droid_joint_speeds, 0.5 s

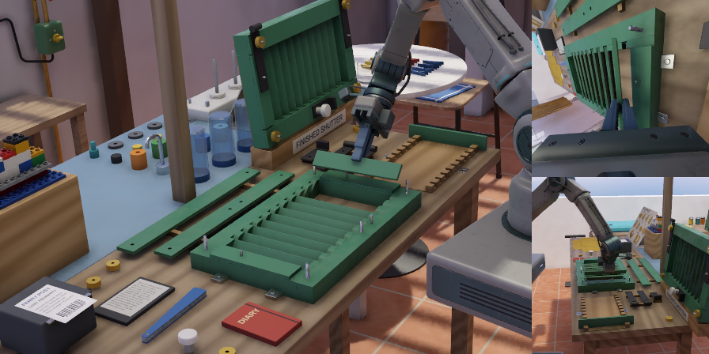R joints 15 46 -10 96 44 76 -61, 530 -57 878, -14 69 -71, 13 -70 -71, 7. Torso joints 498. Base. Camera -575 1304 1608, 65 -64 -40, -72 -69 -6

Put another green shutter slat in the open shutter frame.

[-0.08, 0.05, 0.04, 0.05, 0.03, -0.10, 0.01, 1.00, 0.000, 0.000, 0.000, 0.000]
